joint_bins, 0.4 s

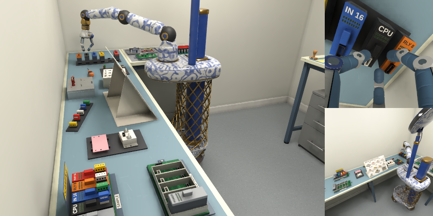R joints 41 67 9 29 -4 78 -38, 603 -405 111, 14 0 -99, 99 1 14, 31, tips 0 -23 146, 20 12 146, -21 12 147. Torso joints 582. Base. Camera 591 1633 578, -26 -85 -45, -96 29 0

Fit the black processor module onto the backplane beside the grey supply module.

128 129 128 143 128 112 128 57 128 128 128 128 128 128 128 128 128 128 128 128 128
